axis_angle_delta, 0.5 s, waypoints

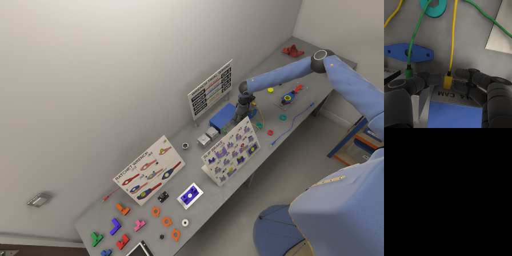R 862 -90 841, 5 1 -100, -34 94 -1, 23, tips 0 -23 159, 15 22 160, -15 22 160. Base. Camera 139 513 2245, 51 -14 -85, -47 -87 -14

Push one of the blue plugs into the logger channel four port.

position: -2.1 -1.7 7.0; gripper: 2.2; thumb: 0.0 0.0 0.0; index: 0.0 0.0 0.0; middle: 0.0 0.1 0.0
base: 0.0 0.1 0.0
